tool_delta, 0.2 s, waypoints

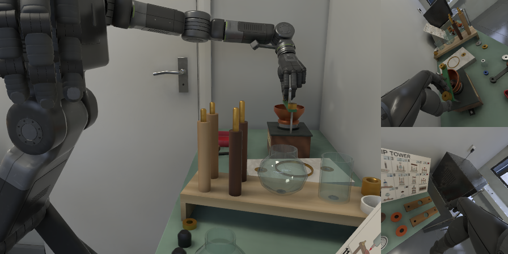R -110 29 278, 0 100 0, 36 0 -93, 96, tips 15 -12 123, 21 106 124, 4 106 125, -13 107 122, -28 104 102. L 313 190 1065, 3 100 -5, -2 5 100, 21, tips 15 -28 125, 24 -63 126, 6 -65 126, -10 -40 66, -21 -39 60. Base. Camera 377, -1 26 96, 100 3 0

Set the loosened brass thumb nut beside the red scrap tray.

R500499500 L500501500499500500484t501492497i499505498m500504498r500500499l500500499 B500500500
